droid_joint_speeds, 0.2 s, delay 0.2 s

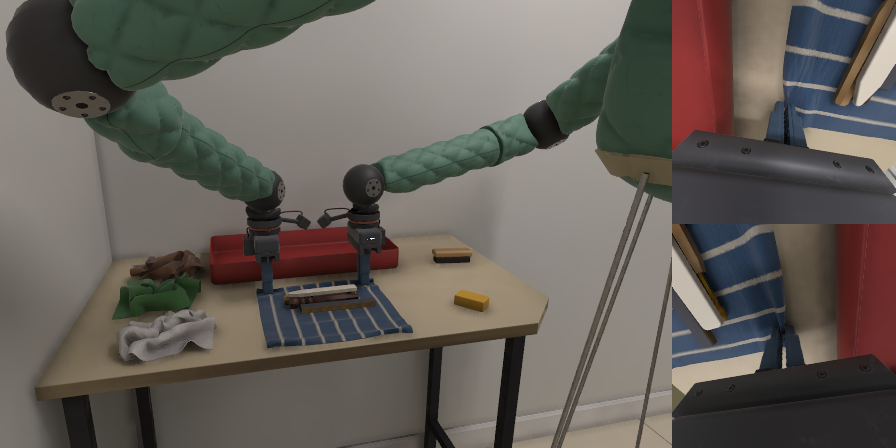R joints 56 26 -91 98 59 -79 14, 641 27 13, -3 1 -100, 88 -47 -4, 7. L joints 69 41 -103 93 72 -66 -60, 738 214 13, -3 1 -100, -88 47 3, 4. Torso joints 865. Base. Camera -55 697 417, 73 -62 -28, -65 -76 0

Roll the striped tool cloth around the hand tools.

[0.03, 0.02, -0.02, 0.13, -0.14, -0.04, 0.12, 0.94, 0.01, 0.08, 0.04, 0.13, -0.08, 0.07, 0.06, 0.94, 0.000, 0.000, 0.000, 0.00]
